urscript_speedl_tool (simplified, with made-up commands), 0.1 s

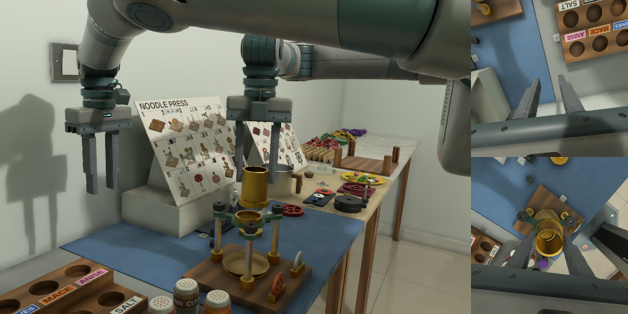R 53 217 786, 1 100 0, 100 -1 -4, 55. L -271 255 791, 0 100 0, -56 0 -83, 38. Base. Camera 449, 1 22 98, 100 -5 0

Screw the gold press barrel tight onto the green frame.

right: speedl(in_tool([-0.008, -0.005, 0.004, 0.00, 0.00, 0.00]), a=5)
right: rq_move(186)
left: speedl(in_tool([0.000, 0.000, 0.000, 0.00, 0.00, 0.00]), a=5)
left: rq_move(180)
set_base([0.000, 0.000, 0.00])
